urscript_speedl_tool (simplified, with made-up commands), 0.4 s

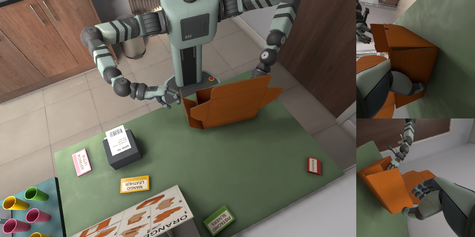R -77 684 480, 60 73 -32, 80 -58 16, 39, tips 13 13 104, 17 64 106, 4 65 105, -10 65 102. L 246 799 544, 17 82 -55, 97 -4 24, 5, tips 11 -28 105, 17 -44 106, 4 -45 104, -11 -45 102. Base. Camera 821, -7 86 51, 100 9 0

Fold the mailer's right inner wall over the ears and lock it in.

right: speedl(in_tool([0.008, -0.045, 0.073, -0.37, 0.01, 0.16]), a=5)
right: rq_move(133)
right: set_thumb([0.000, 0.000, 0.000])
right: set_index([0.000, 0.000, 0.000])
right: set_middle([0.000, 0.000, 0.000])
right: set_ring([0.000, 0.000, 0.000])
left: speedl(in_tool([0.000, 0.000, 0.000, 0.00, 0.00, 0.00]), a=5)
left: rq_move(255)
left: set_thumb([0.000, 0.000, 0.000])
left: set_index([0.000, 0.000, 0.000])
left: set_middle([0.000, 0.000, 0.000])
left: set_ring([0.000, 0.000, 0.000])
set_base([0.000, 0.000, 0.000])
